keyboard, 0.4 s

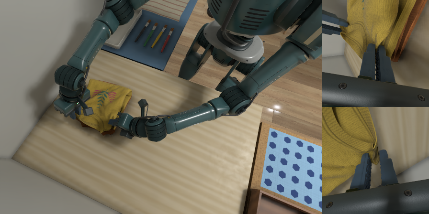R -324 599 214, -32 92 -20, -46 -34 -82, 16. L -177 608 181, -80 54 26, 51 84 -17, 4. Base. Camera 684, 1 93 38, 100 -1 0

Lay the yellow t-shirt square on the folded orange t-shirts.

R> a2 s10 k2 j1 L> z2
